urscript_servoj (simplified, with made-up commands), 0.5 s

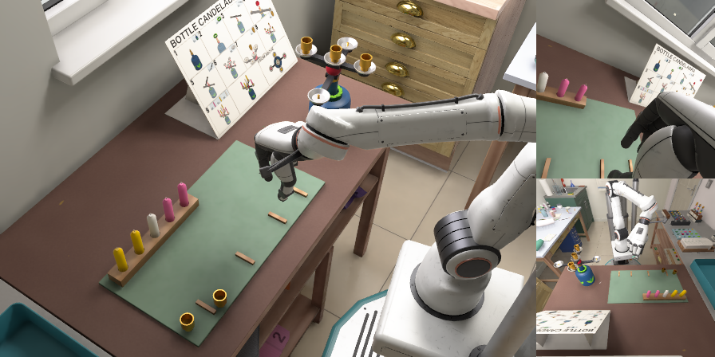R joints -23 -21 119 -58 80 49, 474 54 980, 0 -1 -100, 78 -63 1, 23, tips 22 35 176, 22 97 178, 9 62 105, -14 57 94, -30 56 85. Torso joints 321. Camera 187 834 1934, 24 -62 -75, -93 -37 1
servoj([-0.3941, -0.3666, 2.0694, -1.0142, 1.3879, 0.8472])
rq_move(213)
set_thumb([0.022, 0.035, 0.176])
set_index([0.022, 0.097, 0.178])
set_middle([0.009, 0.062, 0.105])
set_ring([-0.014, 0.057, 0.094])
set_little([-0.030, 0.056, 0.085])
set_torso([0.321])

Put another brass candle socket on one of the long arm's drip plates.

servoj([-0.5759, -0.2176, 2.0852, -0.9553, 1.1556, 0.9656])
rq_move(212)
